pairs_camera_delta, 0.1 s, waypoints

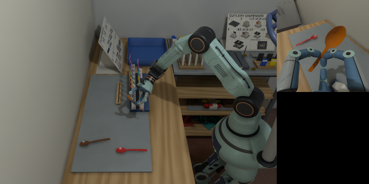R -22 67 1405, -53 82 -22, -61 -19 77, 6, tips 0 -14 132, 7 6 131, -7 6 131. Base. Camera 1973, 2 -76 -65

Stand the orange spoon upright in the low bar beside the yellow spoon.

position x=+19 y=-45 z=+36 rotation rx=+0.9 ry=-1.0 rz=+16.7 grip=-6 thumb thumb_x=+0 thumb_y=+5 thumb_z=-3 index index_x=-3 index_y=-3 index_z=-3 middle middle_x=+3 middle_y=-3 middle_z=-3 | base forward=+0 left=+0 turn_left=+0.0
